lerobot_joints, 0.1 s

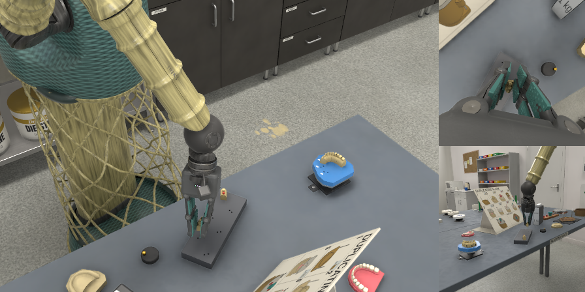R joints 136 10 13 115 -76 -35 130, 703 -247 1038, 18 -31 -93, -86 -51 0, 15. Torso joints 778. Base. Camera 1196 -724 1951, -48 54 -69, 75 67 0
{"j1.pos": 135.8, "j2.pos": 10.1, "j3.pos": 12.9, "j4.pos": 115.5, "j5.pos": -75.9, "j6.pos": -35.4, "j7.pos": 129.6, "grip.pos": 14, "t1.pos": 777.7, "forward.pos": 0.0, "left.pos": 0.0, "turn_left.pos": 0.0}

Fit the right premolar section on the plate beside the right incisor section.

{"j1.pos": 138.1, "j2.pos": 10.4, "j3.pos": 16.3, "j4.pos": 114.6, "j5.pos": -72.0, "j6.pos": -39.0, "j7.pos": 125.1, "grip.pos": 9, "t1.pos": 777.0, "forward.pos": 0.0, "left.pos": 0.0, "turn_left.pos": 0.0}
